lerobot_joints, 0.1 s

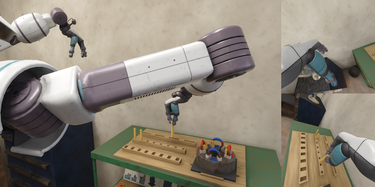R joints -31 112 31 96 130 -38 -43, 686 -456 214, 2 1 -100, 72 70 2, 0, tips 21 44 153, 25 69 155, 9 54 81. L joints 129 41 -80 88 -100 90 -134, 771 179 592, 0 0 -100, -100 0 0, 119, tips 21 14 152, 30 -130 154, 6 -130 154. Torso joints 528. Base. Camera -310 -596 582, 93 30 -20, 30 -95 -3
{"right_j1.pos": -31.5, "right_j2.pos": 112.4, "right_j3.pos": 30.6, "right_j4.pos": 95.6, "right_j5.pos": 130.3, "right_j6.pos": -38.2, "right_j7.pos": -43.1, "right_grip.pos": 0, "right_thumb_x.pos": 20.9, "right_thumb_y.pos": 43.5, "right_thumb_z.pos": 152.9, "right_index_x.pos": 24.5, "right_index_y.pos": 68.9, "right_index_z.pos": 154.6, "right_middle_x.pos": 8.9, "right_middle_y.pos": 53.9, "right_middle_z.pos": 81.2, "left_j1.pos": 128.9, "left_j2.pos": 40.6, "left_j3.pos": -80.3, "left_j4.pos": 87.8, "left_j5.pos": -100.4, "left_j6.pos": 90.2, "left_j7.pos": -133.7, "left_grip.pos": 100, "left_thumb_x.pos": 21.5, "left_thumb_y.pos": 13.6, "left_thumb_z.pos": 151.9, "left_index_x.pos": 29.9, "left_index_y.pos": -129.6, "left_index_z.pos": 153.6, "left_middle_x.pos": 5.8, "left_middle_y.pos": -130.1, "left_middle_z.pos": 154.5, "t1.pos": 528.3, "forward.pos": 0.0, "left.pos": 0.0, "turn_left.pos": 0.0}

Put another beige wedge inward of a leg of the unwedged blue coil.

{"right_j1.pos": -21.8, "right_j2.pos": 105.5, "right_j3.pos": 25.2, "right_j4.pos": 97.7, "right_j5.pos": 119.2, "right_j6.pos": -40.1, "right_j7.pos": -31.1, "right_grip.pos": 0, "right_thumb_x.pos": 22.1, "right_thumb_y.pos": 51.8, "right_thumb_z.pos": 150.4, "right_index_x.pos": 25.3, "right_index_y.pos": 61.2, "right_index_z.pos": 152.5, "right_middle_x.pos": 8.9, "right_middle_y.pos": 54.9, "right_middle_z.pos": 79.2, "left_j1.pos": 129.0, "left_j2.pos": 40.5, "left_j3.pos": -80.4, "left_j4.pos": 87.7, "left_j5.pos": -100.5, "left_j6.pos": 90.3, "left_j7.pos": -133.6, "left_grip.pos": 100, "left_thumb_x.pos": 21.5, "left_thumb_y.pos": 13.6, "left_thumb_z.pos": 151.9, "left_index_x.pos": 29.9, "left_index_y.pos": -129.6, "left_index_z.pos": 153.6, "left_middle_x.pos": 5.8, "left_middle_y.pos": -130.1, "left_middle_z.pos": 154.5, "t1.pos": 528.0, "forward.pos": 0.1, "left.pos": 0.1, "turn_left.pos": 0.0}
